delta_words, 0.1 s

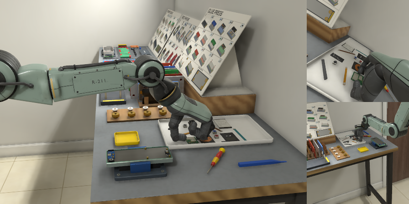R 110 420 803, 1 99 10, 99 -3 13, 14, tips 22 33 129, 23 78 131, 8 54 76, -14 52 67. Base. Camera 425, 0 35 94, 100 0 0

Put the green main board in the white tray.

R down 1 tipaway 0 open 2t500498500i500503500m500500501r500500502 B500500500
